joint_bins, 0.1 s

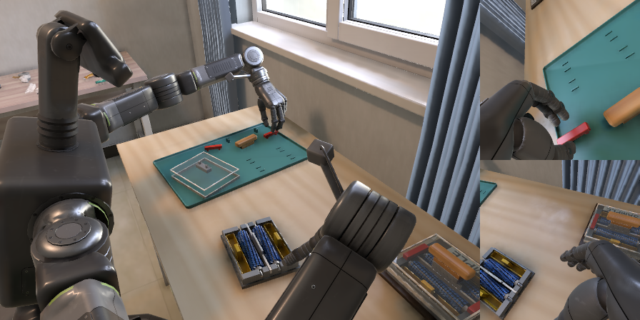R joints 101 87 -60 108 -62 80 -148, 445 -330 165, -32 54 -78, 95 15 -28, 96, tips 15 -12 123, 21 106 124, 4 106 125, -13 107 122, -28 104 102. L joints 105 34 -73 35 112 -88 -77, 694 301 46, 0 0 -100, -19 98 0, 28, tips 15 -26 125, 24 -68 126, 6 -68 125, -10 -40 66, -21 -40 59. Torso joints 91. Base. Camera 199 -673 600, 30 79 -53, 91 -41 -9

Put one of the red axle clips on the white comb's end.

128 128 128 128 128 128 128 255 128 128 128 128 128 128 128 128 128 128 128 128 128 128 128 126 128 128 127 127 130 128 43 128 128 128 128 128 128 128 128 128 128 128 128 128 128 128 128 128 128 128
